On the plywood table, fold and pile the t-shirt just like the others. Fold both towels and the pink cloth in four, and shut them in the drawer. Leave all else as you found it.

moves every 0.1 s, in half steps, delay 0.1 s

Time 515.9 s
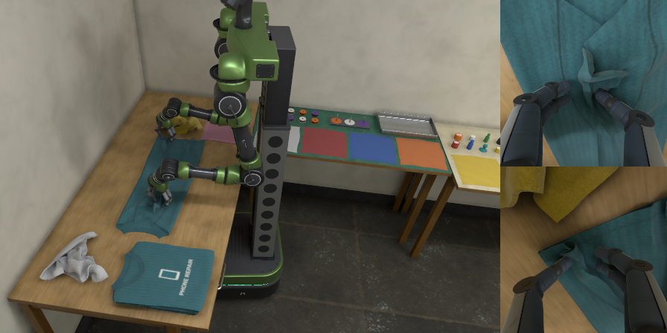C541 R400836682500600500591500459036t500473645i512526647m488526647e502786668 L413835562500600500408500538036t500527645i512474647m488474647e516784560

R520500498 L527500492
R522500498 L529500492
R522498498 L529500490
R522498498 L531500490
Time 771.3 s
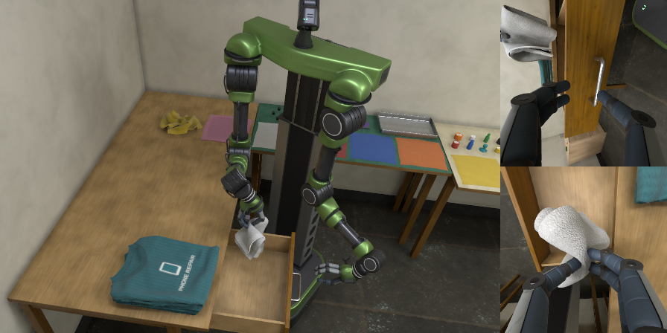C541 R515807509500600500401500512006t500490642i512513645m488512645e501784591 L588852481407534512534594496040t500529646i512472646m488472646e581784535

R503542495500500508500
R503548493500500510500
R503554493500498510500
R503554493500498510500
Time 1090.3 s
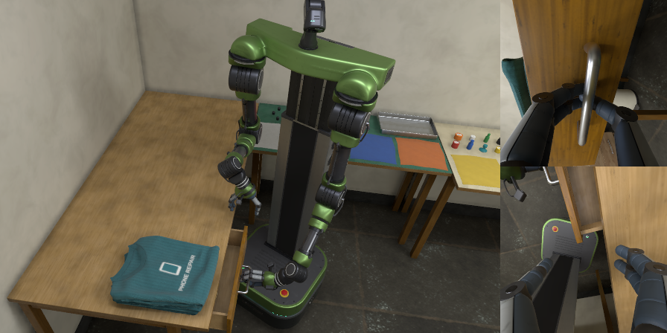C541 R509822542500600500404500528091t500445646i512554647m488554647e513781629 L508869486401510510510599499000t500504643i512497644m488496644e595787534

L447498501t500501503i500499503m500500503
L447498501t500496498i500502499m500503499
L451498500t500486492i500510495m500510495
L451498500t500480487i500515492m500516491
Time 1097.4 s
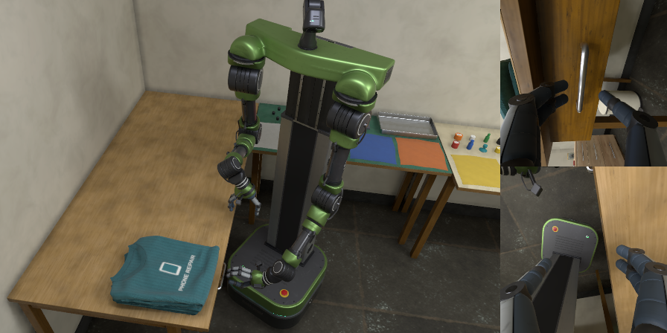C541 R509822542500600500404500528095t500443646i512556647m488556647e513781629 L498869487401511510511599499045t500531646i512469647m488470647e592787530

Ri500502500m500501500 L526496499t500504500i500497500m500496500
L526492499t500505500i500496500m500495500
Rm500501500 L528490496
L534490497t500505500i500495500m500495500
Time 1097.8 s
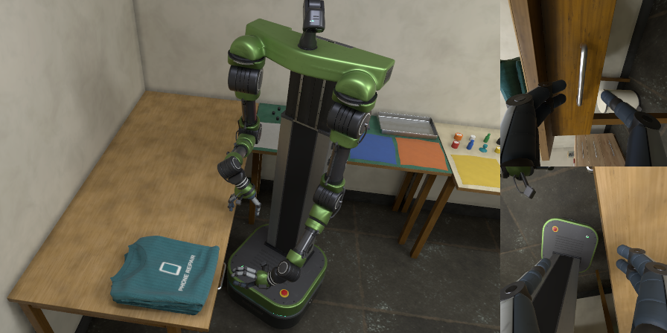C541 R509822542500600500404500528098t500442646i512557647m488557647e513781629 L503868486401511510510599499054t500536646i512465647m488465647e594787533

Rt500499500m500501500 L538490496
Rm500501500 L540488496t500506500i500494500m500494500
Ri500501500 L542486496t500503500i500496500m500496500
Rm500501500 L544486497t500506500i500494500m500494500
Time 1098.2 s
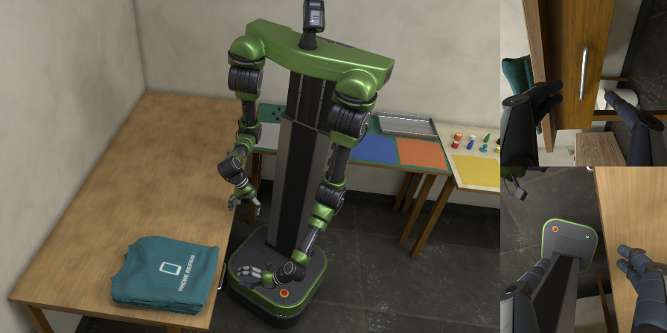C541 R509822542500600500404500528099t500441646i512557647m488557647e513781629 L509867485401511510510599499065t500542646i512460647m488460647e596787537

Rt500499500i500502500m500501500 L546486497t500504500m500496500
Rm500501500 L548486496t500506500i500493500m500494500
Rt500498500m500502500 L548486494i500496500m500496500
Rm500501500 L546486495t500506500i500494500m500494500
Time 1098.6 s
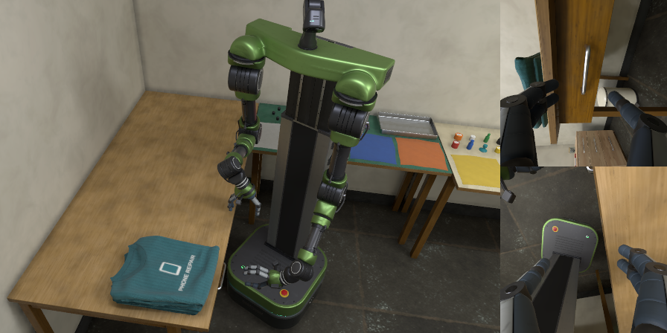C541 R509822542500600500404500528101t500440646i512559647m488558647e513781629 L517864485401511510511599499077t500548646i512454647m488454647e598787541

Rm500501500 L544486495
L542486498t500506500i500493500m500493500
Ri500501500m500501500 L540486496i500496500m500495500
L538488496t500506500i500494500m500494500
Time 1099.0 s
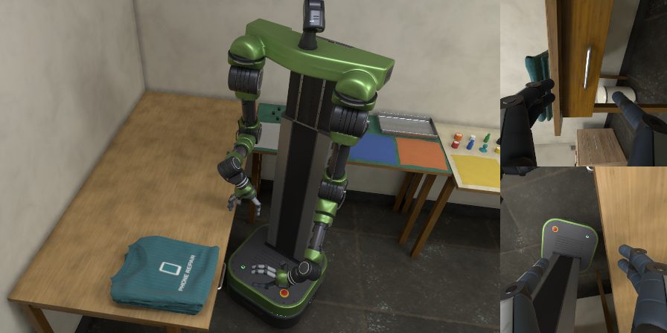C541 R509822542500600500404500528103t500439646i512559647m488559647e513781629 L524862484401511510510599499090t500554646i512447647m488447647e598786544

Rt500499500i500502500m500501500 L534490497
Rt500499499 L530492498t500506500i500494500m500494500
L524492497
L516494499
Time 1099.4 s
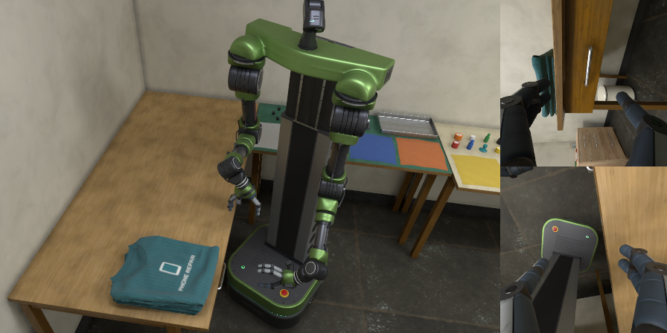C541 R509822542500600500404500528105t500438646i512561647m488560647e513781629 L529861483401510510510599499102t500560646i512441647m488441647e597786546

hold
hold
hold
hold
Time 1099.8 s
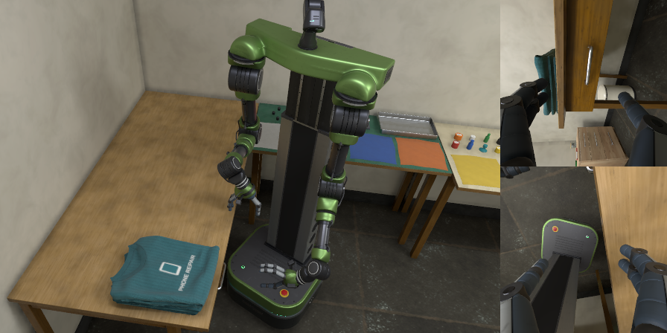C541 R509822542500600500404500528105t500438645i512561647m488560647e513781629 L531860483401510510510599499105t500562646i512440647m488439647e597786546

hold
L500500500
hold
hold
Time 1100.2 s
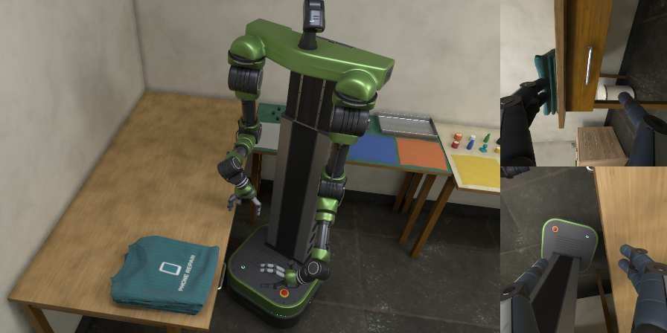C541 R509822542500600500404500528105t500438645i512561647m488560647e513781629 L531860483401510510510599499105t500562646i512440647m488439647e597786546

L502500500
hold
hold
hold
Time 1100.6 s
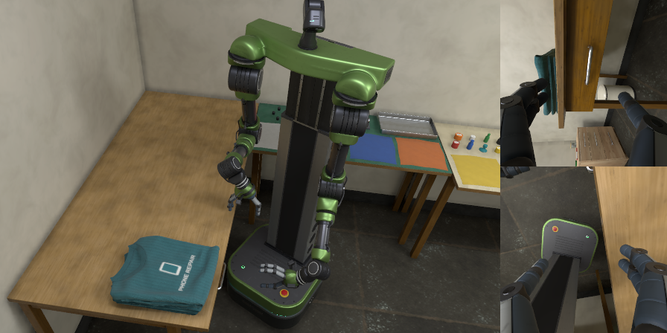C541 R509822542500600500404500528105t500438645i512561647m488560647e513781629 L531860483401510510510599499105t500562646i512440647m488439647e597786546

done
